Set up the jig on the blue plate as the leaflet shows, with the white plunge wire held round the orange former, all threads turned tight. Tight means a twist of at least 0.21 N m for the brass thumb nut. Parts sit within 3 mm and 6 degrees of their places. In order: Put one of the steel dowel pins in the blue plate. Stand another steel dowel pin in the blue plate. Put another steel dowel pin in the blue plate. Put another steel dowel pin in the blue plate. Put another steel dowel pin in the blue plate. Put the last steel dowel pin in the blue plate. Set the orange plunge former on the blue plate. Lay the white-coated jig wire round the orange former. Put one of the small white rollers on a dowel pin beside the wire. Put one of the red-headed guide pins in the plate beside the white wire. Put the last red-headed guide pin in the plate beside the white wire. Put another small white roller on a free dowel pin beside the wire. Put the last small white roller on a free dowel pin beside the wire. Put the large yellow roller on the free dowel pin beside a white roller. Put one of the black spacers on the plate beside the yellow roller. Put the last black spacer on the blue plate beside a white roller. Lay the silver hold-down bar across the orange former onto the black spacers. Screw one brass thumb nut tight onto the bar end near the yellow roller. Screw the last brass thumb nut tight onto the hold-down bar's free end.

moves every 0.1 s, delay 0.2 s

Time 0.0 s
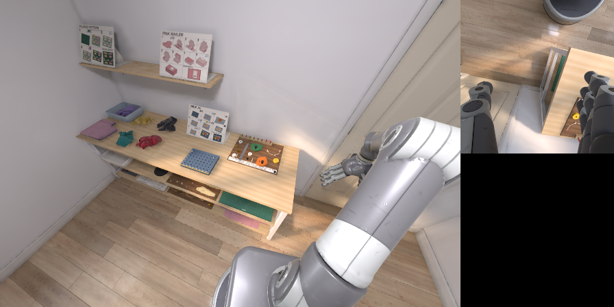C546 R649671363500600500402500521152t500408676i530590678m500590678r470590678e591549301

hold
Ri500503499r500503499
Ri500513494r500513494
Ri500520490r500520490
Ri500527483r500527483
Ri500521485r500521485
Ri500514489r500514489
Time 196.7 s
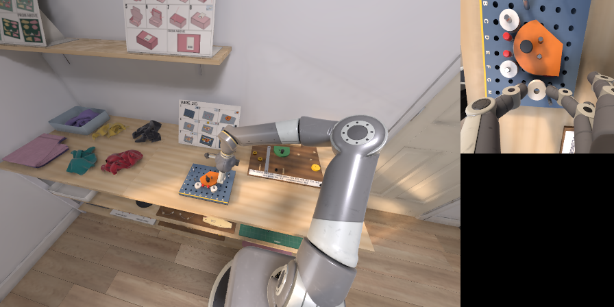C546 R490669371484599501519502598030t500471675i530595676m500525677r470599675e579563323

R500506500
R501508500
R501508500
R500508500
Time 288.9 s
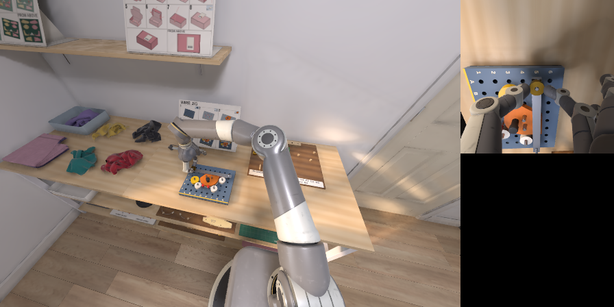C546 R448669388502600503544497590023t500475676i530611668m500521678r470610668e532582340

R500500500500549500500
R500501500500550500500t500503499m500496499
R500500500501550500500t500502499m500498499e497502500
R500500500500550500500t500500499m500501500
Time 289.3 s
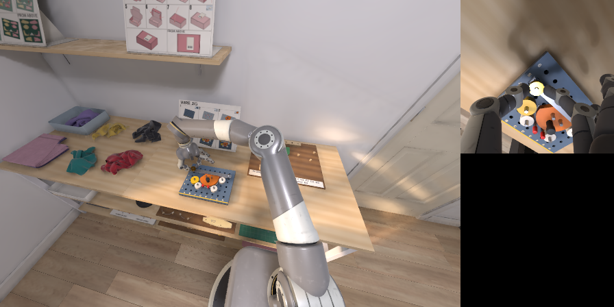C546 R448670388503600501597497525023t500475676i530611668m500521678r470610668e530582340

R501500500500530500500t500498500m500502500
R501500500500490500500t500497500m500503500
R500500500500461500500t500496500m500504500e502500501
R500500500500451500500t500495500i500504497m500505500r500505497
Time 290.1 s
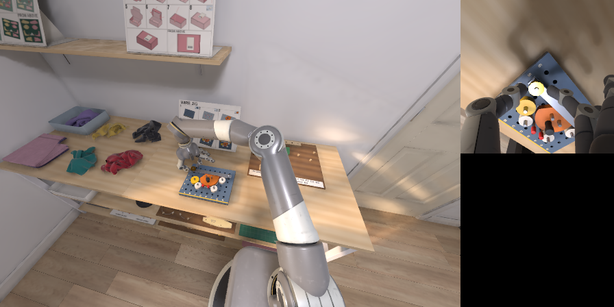C546 R448670388502600503565497576035t500469676i530621660m500528678r470619661e531582340

R501499499500451500500i500503497r500503497
R501500500500452500500r500501499
R500500500500452500500e506502501
R500500500500452500500
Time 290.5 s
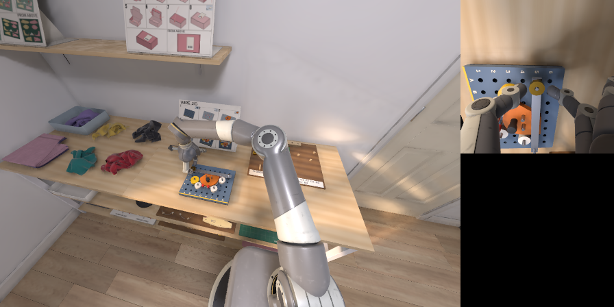C546 R448670388500600504496496600035t500469676i530621661m500528678r470624657e533582340

R501500501500453500500i500505496
R500499500500454500500e504503502
R500499500500453500500i500503497
R501500500500453500500
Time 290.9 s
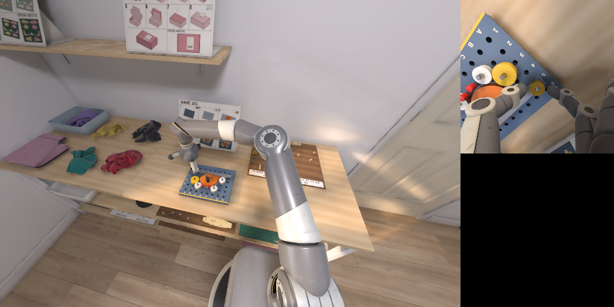C546 R448669388498600503437496578035t500469676i530624658m500528678r470625657e535583341

R500500500500455500500e501503501
R500500500500456500500
R500500501500456500500e499504502
R500499500500455500500
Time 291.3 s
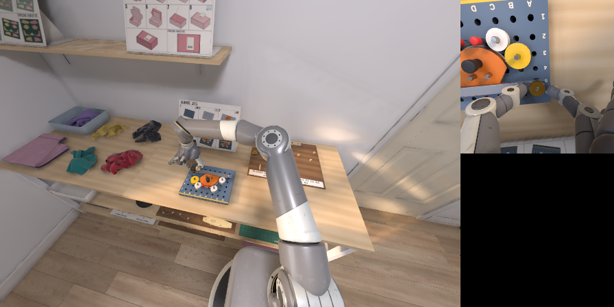C546 R448670388496600501402496518035t500469676i530625657m500528678r470625657e536584341

R500500500500455500500
R500500500500456499500e496505501
R500500500500456499500
R500500500500456500500
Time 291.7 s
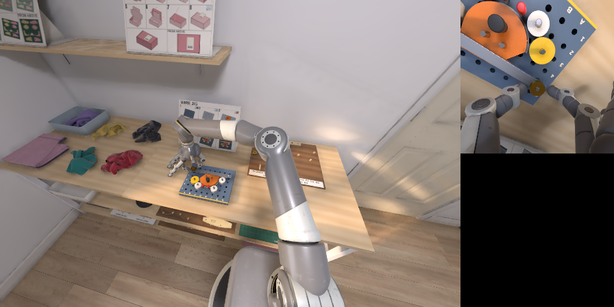C546 R448669388497600498417496444035t500469676i530625657m500528678r470625657e535585342

R500500500500456500500
R500500500500455500500t500505500m500495500e496502500
R500500500500454500500
R500500500500460500500t500505500m500495500
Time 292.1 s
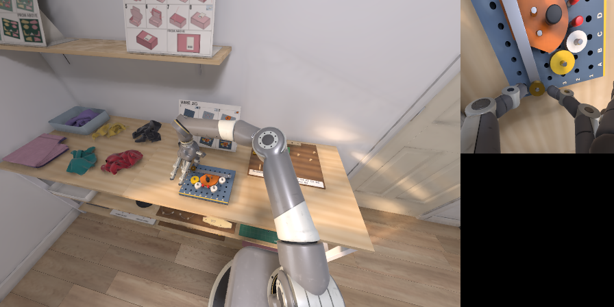C546 R448669388499600496464496407034t500470676i530625657m500527678r470625657e533586342

R500500500500494500500t500505500m500495500e499501500
R500500500500529500500t500503499i500498502m500495499r500498502
R501500500500544500500t500503499i500493506r500493506e505500501
R501500500500546500500t500504499i500493506m500494498r500493506
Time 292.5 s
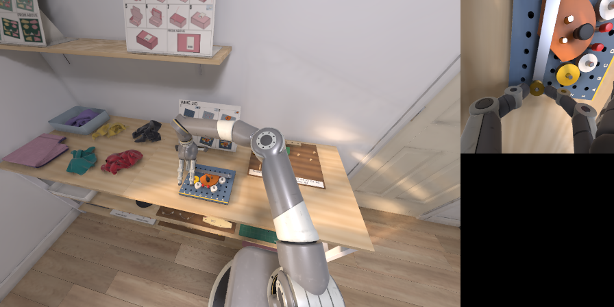C546 R447669388499600496467496406024t500475676i530624658m500522678r470624658e533585342

R500500500500545500500i500493506r500494505e505500501
R500500500500545500500i500494504r500495504
R501500500500545500500
R501500500500544500500e504499500
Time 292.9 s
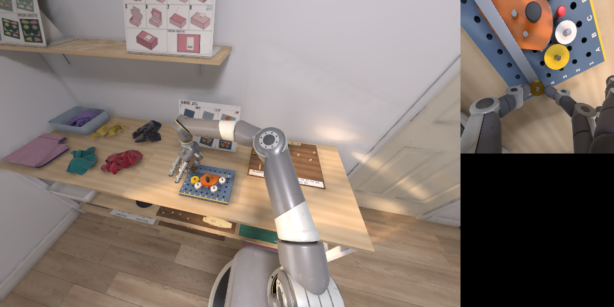C546 R447670388497600498414496449023t500476676i530614665m500522678r470616664e535585342

R500500500500544500500t500503499i500497502r500498501
R500500500500545500500
R500500500500545500500r500498501e502498499
R501500500500545500500r500497502
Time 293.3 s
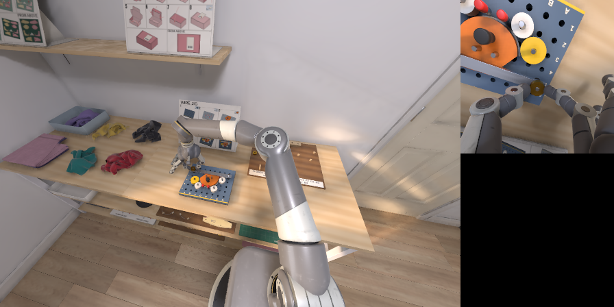C546 R447670388497600500400497507023t500476676i530612667m500522678r470613666e536584341

R501500500500545500500e501499499
R500500500500546500500
R501501500500547500500
R500501500500547500500e498500500
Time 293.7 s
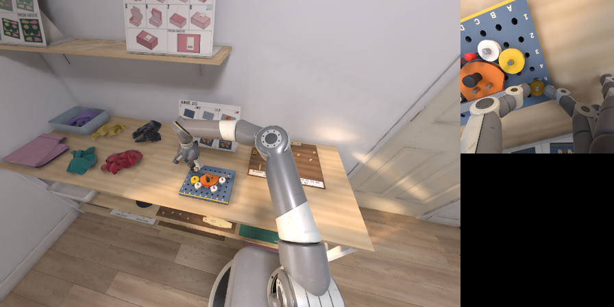C546 R448669388498600502428497570022t500476676i530611667m500521678r470611668e535583341

R500501499500547500500
R500501500500548500500
R500501500500548500500e496500499
R499501500500548500500
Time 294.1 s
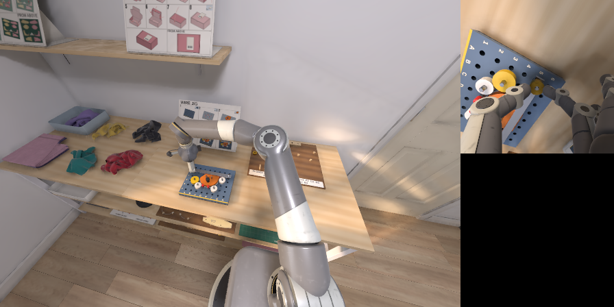C546 R448669388500600504493496600020t500477675i530611668m500520677r470611668e534582340

R499502500500549500500
R500502500500549500500m500499500e496501500
R500501500500549500500
R500502500500549500500e496502500
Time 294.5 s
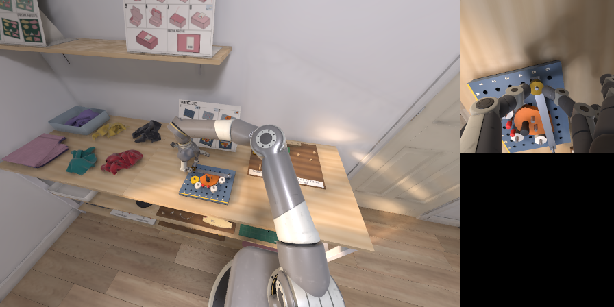C546 R448669388502600503563496577019t500477675i530611668m500519677r470611668e532582340

R499502501501550500500m500499500
R500502501500550500500t500501500e497503500
R501501500500549500500t500499500m500501500
R501501500500536500500t500498500m500502500
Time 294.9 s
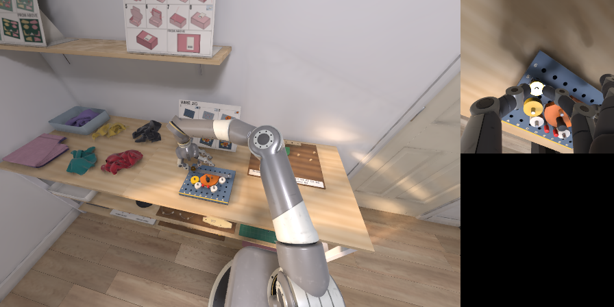C546 R448669388503600500600497503020t500476675i530611668m500519677r470611668e530582340

R500502500500516500500t500497500m500503500
Rt500496500m500504500
Rt500495500i500506496m500506500r500506496
Rt500495500i500510493m500507501r500510493
